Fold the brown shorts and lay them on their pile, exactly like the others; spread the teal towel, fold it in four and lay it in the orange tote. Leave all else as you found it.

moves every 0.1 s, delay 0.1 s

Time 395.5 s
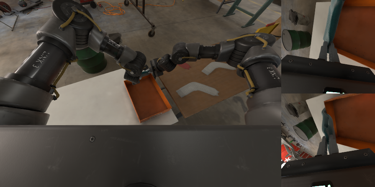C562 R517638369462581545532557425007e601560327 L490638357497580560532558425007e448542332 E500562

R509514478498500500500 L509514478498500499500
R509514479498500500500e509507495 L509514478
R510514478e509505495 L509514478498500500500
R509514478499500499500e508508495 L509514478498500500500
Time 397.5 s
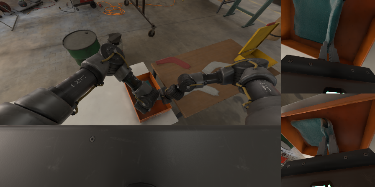C562 R534669329470591527536538415007e613578316 L507669318505591542536538415007e469570324 E500562

R504519489497500499500e499509497 L504519489496500498500e488528495
R503515492497500499500 L502514492e490521496
R502508496 L501507496e494512497
hold
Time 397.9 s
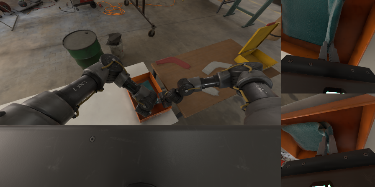C562 R536677324471593523537533413007e613582315 L509677313506592538537533413007e466580322 E500562

hold
L500500500499500500500
hold
hold
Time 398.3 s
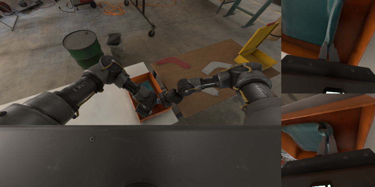C562 R536677324471593523537532413007e613582315 L509677313507592538537533413007e465582322 E500562

hold
R500503499 L500502498
R501506498499500499500 L500505497499500499500
R501510497498500499500 L501510497498500499500
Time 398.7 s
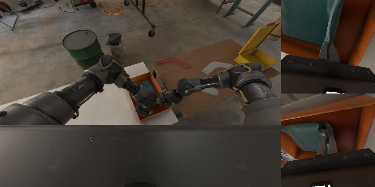C562 R536678324471593522537532413007e613582314 L509678312507592538537533413007e465582322 E500562

R501511497497500499500 L501512497497500499500e490514497
R501513496497500499500 L501514496497500499500e488518496
R502513496497500499500 L501513496497500499500e487518496
R502511496498500499500 L501511497498500499500e489515496
